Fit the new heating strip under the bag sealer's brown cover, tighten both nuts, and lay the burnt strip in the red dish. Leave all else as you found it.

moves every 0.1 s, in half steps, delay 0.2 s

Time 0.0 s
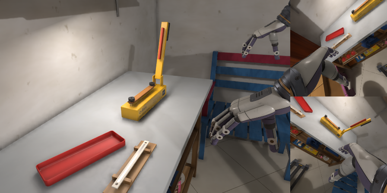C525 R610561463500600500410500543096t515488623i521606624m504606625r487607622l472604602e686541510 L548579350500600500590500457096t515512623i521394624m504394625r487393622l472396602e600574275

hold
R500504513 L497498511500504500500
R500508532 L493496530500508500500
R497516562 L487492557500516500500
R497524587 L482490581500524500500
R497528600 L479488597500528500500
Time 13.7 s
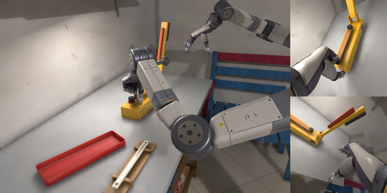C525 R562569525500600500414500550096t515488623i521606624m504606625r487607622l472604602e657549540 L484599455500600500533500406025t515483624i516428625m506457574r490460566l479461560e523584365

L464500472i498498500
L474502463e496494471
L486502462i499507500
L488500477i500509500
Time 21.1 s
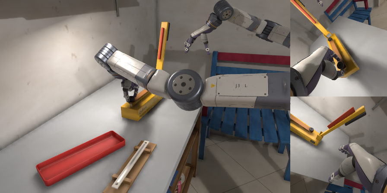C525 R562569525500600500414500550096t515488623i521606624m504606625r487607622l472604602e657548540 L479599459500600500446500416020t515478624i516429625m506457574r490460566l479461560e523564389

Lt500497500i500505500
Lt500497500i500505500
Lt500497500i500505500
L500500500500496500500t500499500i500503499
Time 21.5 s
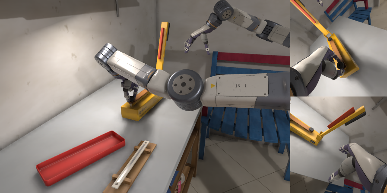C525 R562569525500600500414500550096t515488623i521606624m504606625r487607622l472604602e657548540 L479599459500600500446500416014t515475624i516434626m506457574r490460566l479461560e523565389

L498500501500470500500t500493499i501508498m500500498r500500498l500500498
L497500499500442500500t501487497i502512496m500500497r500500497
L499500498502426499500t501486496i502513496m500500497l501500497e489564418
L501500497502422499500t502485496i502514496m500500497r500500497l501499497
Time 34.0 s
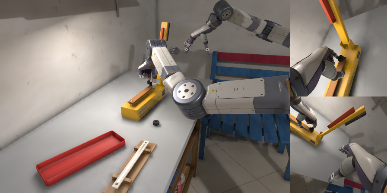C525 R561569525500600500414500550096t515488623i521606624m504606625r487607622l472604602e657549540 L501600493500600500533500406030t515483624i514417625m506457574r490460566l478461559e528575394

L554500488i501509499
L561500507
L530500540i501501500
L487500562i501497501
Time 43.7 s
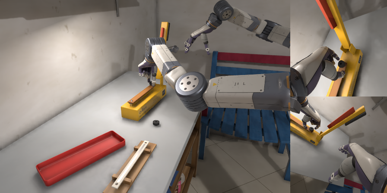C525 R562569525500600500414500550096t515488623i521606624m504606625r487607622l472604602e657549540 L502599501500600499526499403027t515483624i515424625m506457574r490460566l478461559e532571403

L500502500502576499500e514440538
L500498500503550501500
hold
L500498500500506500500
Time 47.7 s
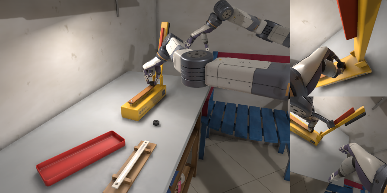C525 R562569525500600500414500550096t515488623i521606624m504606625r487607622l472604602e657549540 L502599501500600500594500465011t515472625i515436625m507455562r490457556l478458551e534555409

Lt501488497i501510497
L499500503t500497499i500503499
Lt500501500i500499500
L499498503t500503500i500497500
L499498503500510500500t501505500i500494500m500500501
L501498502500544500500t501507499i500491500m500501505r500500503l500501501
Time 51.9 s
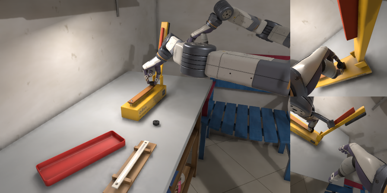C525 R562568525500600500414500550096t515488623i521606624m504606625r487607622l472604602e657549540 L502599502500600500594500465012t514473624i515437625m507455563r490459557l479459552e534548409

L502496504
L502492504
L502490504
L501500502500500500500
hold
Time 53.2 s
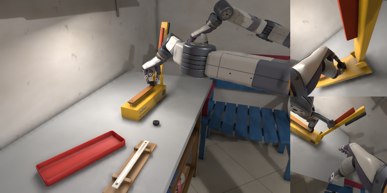C525 R562568525500600500414500550096t515488623i521606624m504606625r487607622l472604602e657549540 L502599502500600500594500465012t514474625i515437625m507455563r490457556l478458551e534548410

L503498503501540497500t500505500i500495500
L501498502499576498500t500507500i500491500m500502503r500502503l500502504
L499498498500598500500t501504500m500502507r500501503l500501503
Re500498500 L499498498502602499500t501501500i500496500m500501509r500502507l501502506e472522453
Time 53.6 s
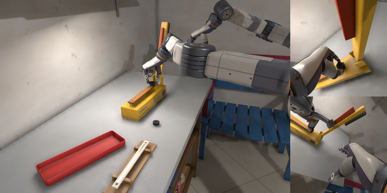C525 R562569525500600500414500550096t515488623i521606624m504606625r487607622l472604602e657549540 L503599502501600500587499450018t514477625i515432625m507455563r490457556l478458551e531549405

L500500500502598499500r500501504
L499498503502594499500m500499504l500500503
L500500500502590499500m500500502r500500502l500500502
L500500500502586499500l500500502
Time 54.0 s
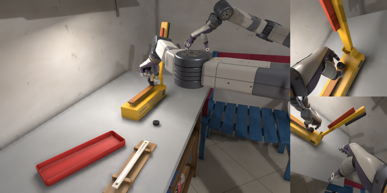C525 R562568525500600500414500550096t515488623i521606624m504606625r487607622l472604602e657548540 L503599502500600499537499407023t515480625i515427625m507457572r490459562l479461557e527554399

L500500500502578499500r500500502
L501502502500552500500m499500501r500500502
hold
L500500500501506502500
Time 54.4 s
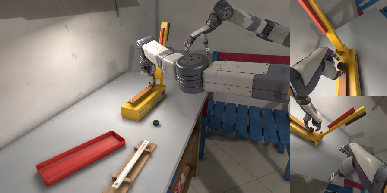C525 R562569525500600500414500550096t515488623i521606624m504606625r487607622l472604602e657548540 L502598502502600500484500401023t515480625i515427625m507457573r490459564l478461559e533556409

Lr500500501
L499500498
hold
hold
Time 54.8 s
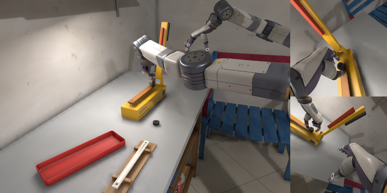C525 R562569525500600500414500550096t515488623i521606624m504606625r487607622l472604602e657548540 L502599502501600500478500402023t515480625i515427625m506457574r490459566l478461559e534556409

L500502500t500494500i500505500e497490499
L499504498
Li500505500
Lt500495500i500505500
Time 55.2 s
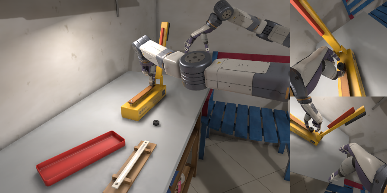C525 R562569525500600500414500550096t515488623i521606624m504606625r487607622l472604602e657549540 L503599502501600500478500402019t515477625i515429626m506457574r490459566l478461559e533555409

Lt500500499i500505500
L501500502500494500500t500501500i500505500
L499500503500470500500i500506500
L500500500500442500500i500506500
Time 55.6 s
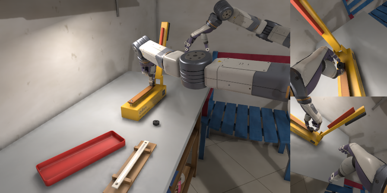C525 R562569525500600500414500550096t515488623i521606624m504606625r487607622l472604602e657549540 L502599502501600500478500402014t515475625i516434626m506457574r490459566l478461559e533555408

L499500498500422500500i500506500
L501500497500416500500t500495499i500504499e478464464
L500500500499416498500t501489498i501509497m500500498r500500498l501500499
L500500500499416498500t501484496i502514494m501500497r500500497l501500497
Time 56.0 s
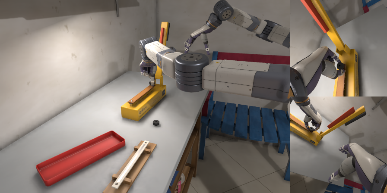C525 R562569525500600500414500550096t515488623i521606624m504606625r487607622l472604602e657549540 L502599502500600500517500402014t515477625i515438627m506457574r490459566l478461559e527552399

L500500500500416500500i503516494
L502500499500416500500t501484496i503517494m500500497r500500497
L503498501500414500500i503516495m500500497r500500497l500500498
L503498501500418500500m500500497l500500498e537504556
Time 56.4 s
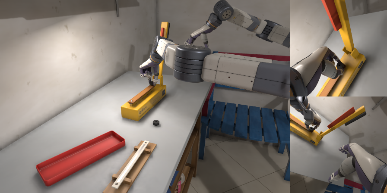C525 R562569525500600500414500550096t515488623i521606624m504606625r487607622l472604602e657548540 L502599502501600500568500426011t515474624i515438625m507457572r490460563l479460557e529546402

L503498501498444501500m500500497r500500497l500500498
L502502499497474499500m500500497r500500497l500499498
hold
Lt503486497m500500497r499499497l500499498
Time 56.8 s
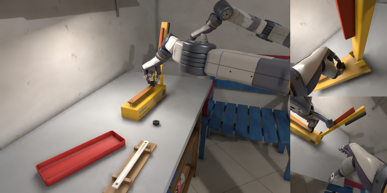C525 R562569525500600500414500550096t515488623i521606624m504606625r487607622l472604602e657548540 L502599502500600500593500464011t514473624i516437626m507456568r491460560l479460554e534546410

L503500501
L503498501
L503494501m500499498r500499499l500499499e499510498
L503492501e498512496
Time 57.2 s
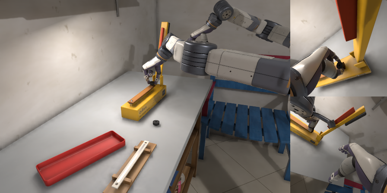C525 R562569525500600500414500550096t515488623i521606624m504606625r487607622l472604602e657548540 L502599502501600500594499465011t515473624i516437626m507456565r490459557l478459552e535547410

L503492501e499510498
L500492500t501485496r500498499e500506500
Le500506500
hold
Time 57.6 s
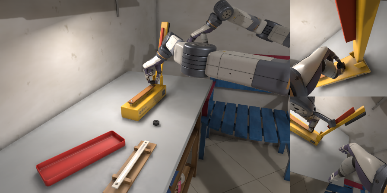C525 R562569525500600500414500550096t515488623i521606624m504606625r487607622l472604602e657549540 L503598502501600500594499465012t516474625i516438626m507455563r490458556l478458551e535548410

hold
hold
L508488494500502500500
L520478485500504500500
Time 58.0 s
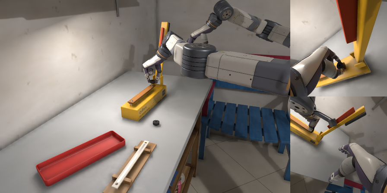C525 R562569525500600500414500550096t515488623i521606624m504606625r487607622l472604602e657548540 L503597502501600500594499465012t516474625i516438626m507455563r490457556l478458551e535549410

L548480469502508499500
L574492454502512499500e463486444
L591504442500514500500e464488439
L592514441500516500500e470492443
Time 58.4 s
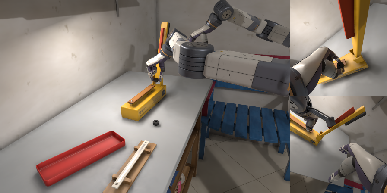C525 R562569525500600500414500550096t515488623i521606624m504606625r487607622l472604602e657548540 L511594497501600501592500460012t516474625i516438626m507455563r490457556l478458551e530547403

L577546452499514498500
L557576465
L531594480497504499500
L512592493
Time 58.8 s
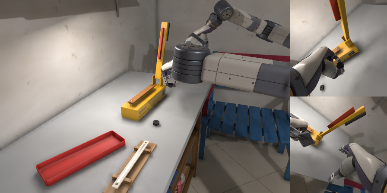C525 R562568525500600500414500550096t515488623i521606624m504606625r487607622l472604602e657549540 L526602487501600501588500453012t516474625i516438626m507455563r490457556l478458551e525549395

L502574499
L503556501e503528501
L500534500e502512504
Re500500500 L500520500
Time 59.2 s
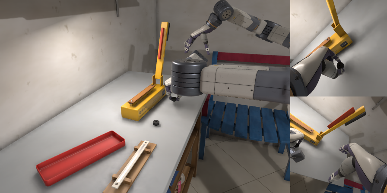C525 R562569525500600500414500550096t515488623i521606624m504606625r487607622l472604602e657548540 L528617486501600500588499452012t516474625i516438626m507455563r490457556l478458551e525557395

L500510500
hold
hold
L500500500
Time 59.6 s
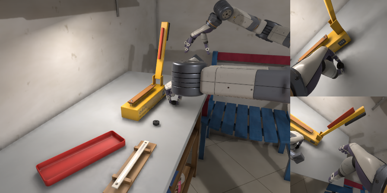C525 R562569525500600500414500550096t515488623i521606624m504606625r487607622l472604602e657548540 L528620486501600500588499452012t516474625i516438626m507455563r490457556l478458551e525557395

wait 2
Ri501500500r500492501l500499501
Ri502500500m501500500r500462496l502480507
Rm502500500r502437471l505448499
Ri502500500m502500500r502445450l507437472
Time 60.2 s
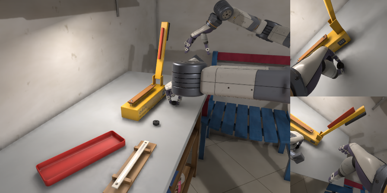C525 R562569525500600500414500550096t515488623i522605624m504606625r487595623l472600604e657548540 L528620486501600500588499452012t516474625i516438626m507455563r490457556l478458551e525557395

Rr502471450l505457453
Rr501494474l502484460
Rl500499483
Rr501500498l501500497
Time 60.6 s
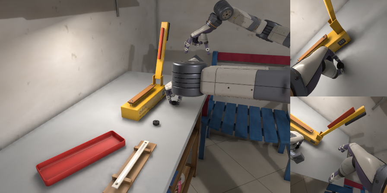C525 R562569525500600500414500550096t515488623i524605624m506606625r489540570l478538566e657548540 L528620486501600500588499452012t516474625i516438626m507455563r490457556l478458551e525557395

Rt500511501i500485501m500488500r500501496l501501496 Lt500492498i500508498
Rt500512501 L500498500t500501500i500501500
Rt500513501i500487500m500488500r500500498 Lt500502500i500498500
Rt500510500i500497500m500490500 L500496500t500504500i500496500
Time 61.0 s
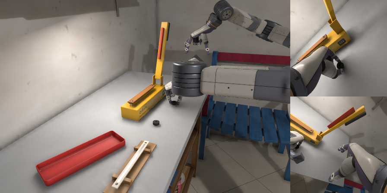C525 R562569525500600500414500550084t515496624i524593626m506597625r490540567l479539560e657548540 L528620486501600500588499452013t516474625i515437626m507455563r490457556l478458551e525557395

Rt500506500i500497500m500495500 L500486500t500509499i500487499m500500502r500501502l500501501
Rt500504500m500495500 L500466500t500511499i500486499m500501505r500504504l500500503
Rt500511500i500493500m500495499r500500499 L500438500t500505500i500490500m500502507r500501505l500501504
Rt500501500i500499500m500499500r500501500 L498410501i499497500m500501507r500501503
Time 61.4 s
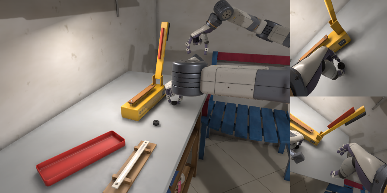C525 R562569525500600500414500550069t515505624i524588625m506589625r490540566l479539559e657548540 L528617486501600500588499452026t516483624i516427625m507456565r490458557l478459552e525556395

Rm501500500r500501500 L497394493t499498500m500500506r500499505l501502505
Rr500500501 L496390480500504500500l501502503
R491504493 L491412452500510500500l501501503
R473510481 L483448418500518500500r500500502l500500502e470468408
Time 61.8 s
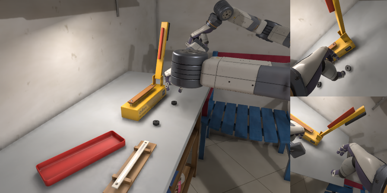C525 R562569525500600500414500550065t515507624i524587625m507587625r490541566l479539559e657548540 L527598485501600500587500451028t515483624i515423625m507457573r490459563l479461558e524547392

R447520466m499500500 L476478391499522498500m500500501
R426526453 L475492380499524498500r500501501l500500501
R411532444500498500500 L476494382500526500500r500501501
R406536442 L477494384500526500500
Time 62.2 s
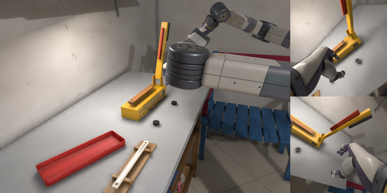C525 R553572519500600500414500550066t515506624i524587625m506587625r490540567l479539559e647549539 L523590466501600500580500440028t515483624i515423625m507457574r490459565l478461559e518543371

R405538440 L477494384499526498500e504506360
R404536438 L476494382499524498500e515504357
R404534438501498502500 L478494386500524500500e527504363
R405534440 L480494396500522500500
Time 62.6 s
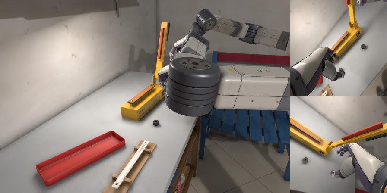C525 R534579508500600500413501550066t515506624i524587625m506587625r490540567l479539559e627551534 L519589443501600500568500427028t515483624i515423625m507457574r490460566l478461560e518545343

R407536439 L485494413499518498500
R405536440 L487496434499514498500
R405538440500498500500 L491498458500510500500
R406536442 L497500482500504500500
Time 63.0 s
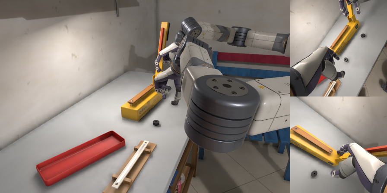C525 R516586496500600500413500549066t515506624i524587625m506587625r490540567l479539559e609553524 L516588425501600500558500419028t515483624i515423625m507457574r490460566l478461560e524547322

R409534443 L498500496
R417532448
R432528457501498502500
R450524469
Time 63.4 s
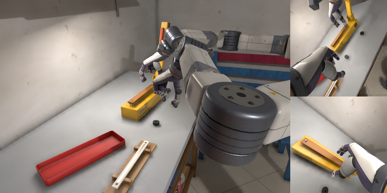C525 R498593484501600499412501548066t515506624i524587625m506587625r490540567l479539559e593554510 L515588423501600500557500418028t515483624i515423625m507457574r490460566l478461560e526547319

R471516482
R489508494
hold
hold
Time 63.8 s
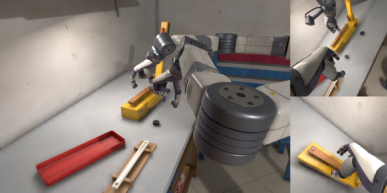C525 R490596480500600500412500547066t515506624i524587625m506587625r490540567l479539559e588556503 L515588423501600500557500418028t515483624i515423625m507457574r490460566l478461560e526547319

R500500500
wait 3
R500506500t500505500i500495500m500495500
R498514501
R498524501500502500500t500505500m500495500
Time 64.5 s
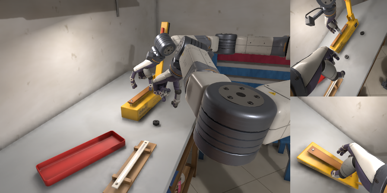C525 R491596480500600500412500547066t515506624i524587625m506587625r490540567l479539559e588556503 L515588423501600500557500418028t515483624i515423625m507457574r490460566l478461560e526547319

R498528501t500505500i500495500m500495500
R500526500t500504500i500495500m500495500
R500520500t500504500i500495500m500495500
Rt500504500i500495500m500495500
